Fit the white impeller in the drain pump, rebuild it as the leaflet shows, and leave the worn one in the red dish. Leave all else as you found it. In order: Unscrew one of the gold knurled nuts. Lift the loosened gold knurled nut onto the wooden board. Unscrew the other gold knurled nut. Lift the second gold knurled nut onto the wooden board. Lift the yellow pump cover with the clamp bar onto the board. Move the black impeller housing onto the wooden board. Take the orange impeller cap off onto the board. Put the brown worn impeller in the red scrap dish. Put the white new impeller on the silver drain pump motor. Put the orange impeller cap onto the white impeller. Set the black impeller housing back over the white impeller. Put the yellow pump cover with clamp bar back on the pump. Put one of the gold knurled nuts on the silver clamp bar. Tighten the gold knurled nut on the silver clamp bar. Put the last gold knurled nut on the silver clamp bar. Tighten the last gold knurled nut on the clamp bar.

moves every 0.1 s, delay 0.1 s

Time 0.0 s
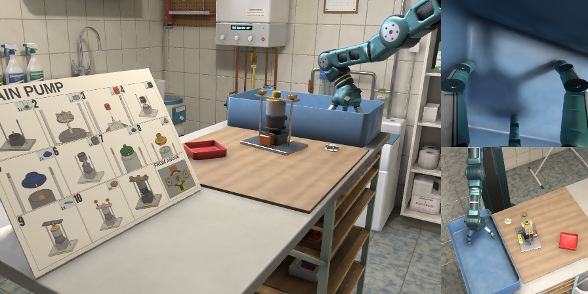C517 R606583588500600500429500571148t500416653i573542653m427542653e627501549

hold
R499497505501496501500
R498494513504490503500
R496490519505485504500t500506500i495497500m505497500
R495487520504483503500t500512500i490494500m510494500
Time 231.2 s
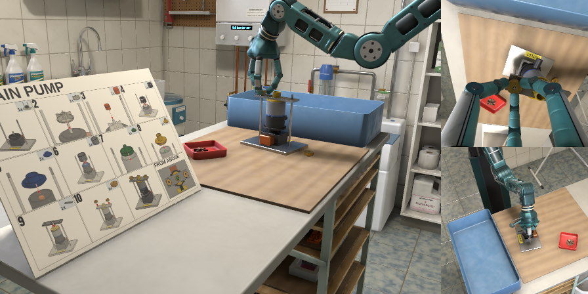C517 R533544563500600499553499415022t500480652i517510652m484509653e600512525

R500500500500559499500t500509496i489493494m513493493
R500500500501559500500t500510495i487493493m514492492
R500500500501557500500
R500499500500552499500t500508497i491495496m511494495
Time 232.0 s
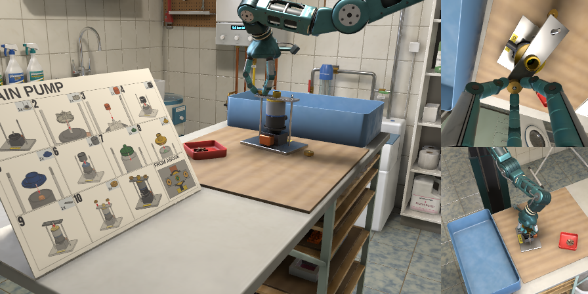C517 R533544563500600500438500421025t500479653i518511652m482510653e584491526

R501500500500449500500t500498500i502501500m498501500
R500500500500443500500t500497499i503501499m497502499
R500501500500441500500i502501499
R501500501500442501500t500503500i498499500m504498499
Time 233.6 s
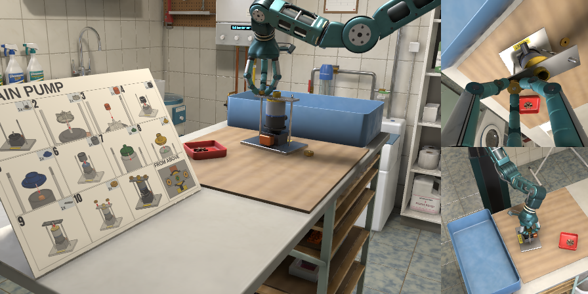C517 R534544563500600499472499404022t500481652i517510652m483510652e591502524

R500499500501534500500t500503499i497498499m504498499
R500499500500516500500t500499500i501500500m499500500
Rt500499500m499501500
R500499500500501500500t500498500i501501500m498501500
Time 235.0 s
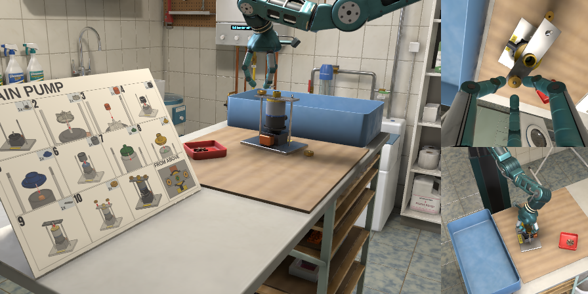C517 R534538563500600500436500423035t500474653i522513652m477513653e584489527

R504490496500484500500
R504494496500482500500
R504496496500482500500
R503497496500482500500
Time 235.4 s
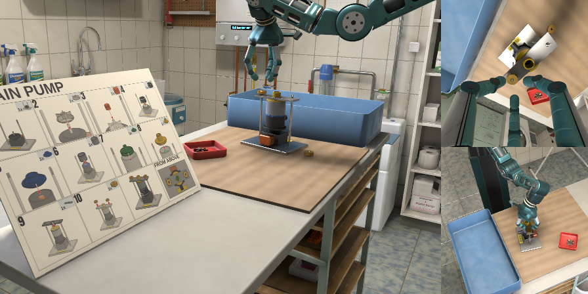C517 R535534561500600500456500410036t500473653i523513652m477513653e586495525

R504498496500482500500
R504498495500482500500
R505498495500482500500
R505497494500482500500
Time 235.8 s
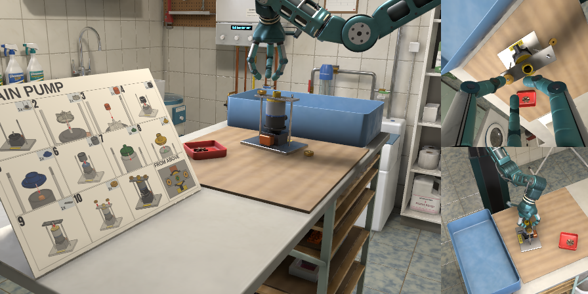C517 R537533559500600500480500402036t500473653i523513652m477513653e590501523

R506498494500482500500
R506498493500482500500
R508499491500482500500
R510500488500484500500
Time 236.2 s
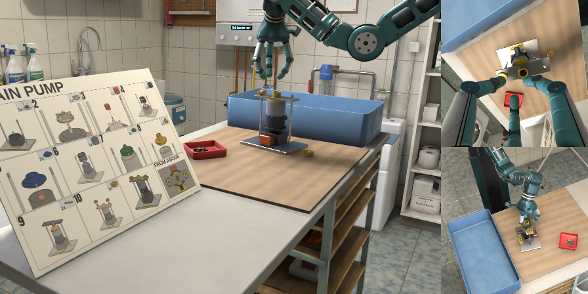C517 R539532557500600500507500400036t500473653i523513652m477513653e594507521

R514503483
R517506480499501500500
R514509484499507500500
R508510491500508499500
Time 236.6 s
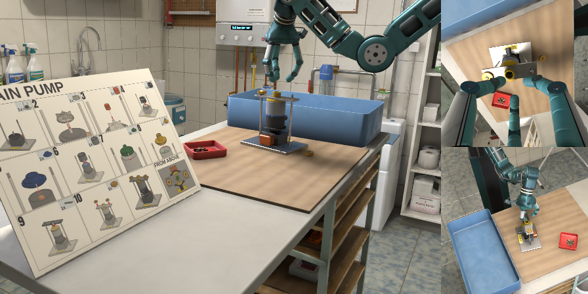C517 R545533550499600500515500401036t500473653i523513652m477513653e599513517

R503507496500505499500
hold
hold
hold
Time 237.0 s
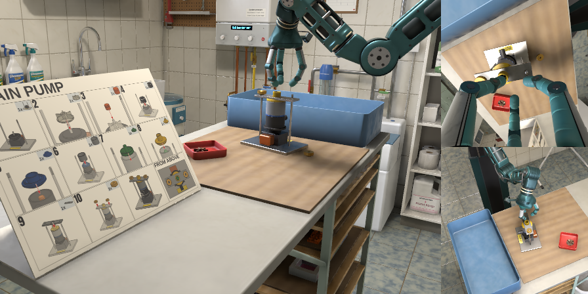C517 R547536548500600500509500400036t500473653i523513652m477513653e601515516

B499500500
B490500500
B475500500
B460500500
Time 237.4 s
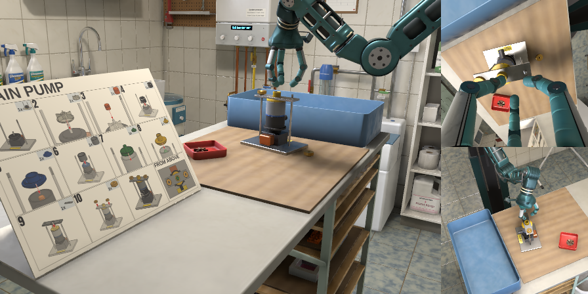C517 R548536547500600499509499400036t500473653i523513652m477513653e601515515

B452500500
B451500500
B459500500
B474500500
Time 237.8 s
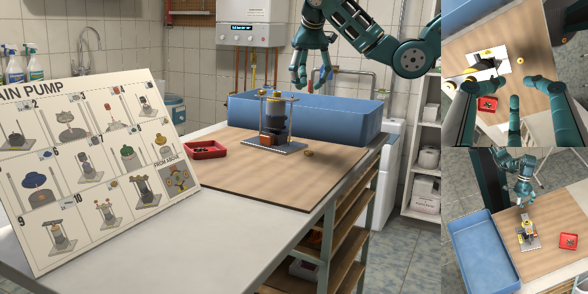C517 R563535532500600500509500400036t500473653i523513652m477513653e614515502

hold
hold
hold
hold
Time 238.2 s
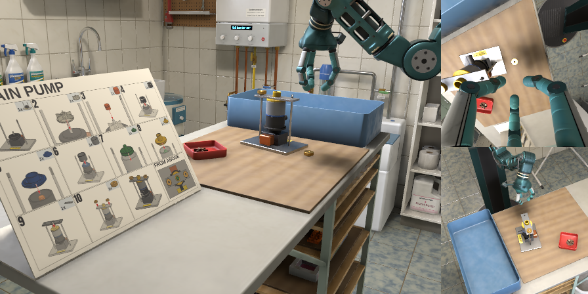C517 R565536530500600500509500400036t500473653i523513652m477513653e619515497

hold
hold
hold
hold
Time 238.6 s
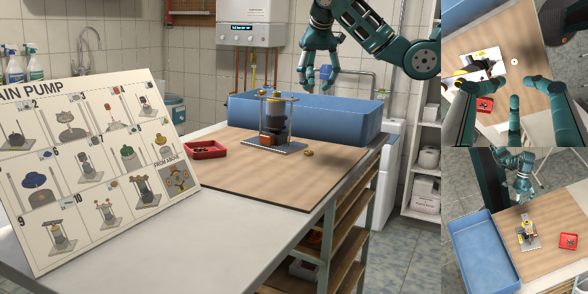C517 R565535529500600500509500400036t500473653i523513652m477513653e619515497

hold
hold
R501515499
R502531499
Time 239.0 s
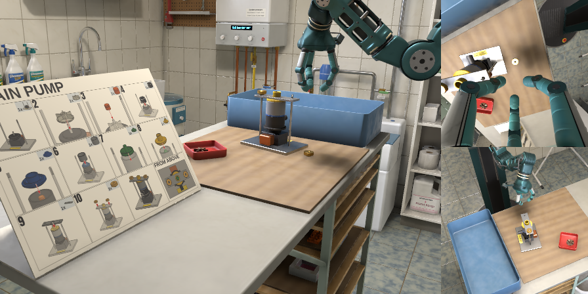C517 R564536530500600500509500400036t500473653i523513652m477513653e619515497

R502546499
R500553501
R499557501
R500555500
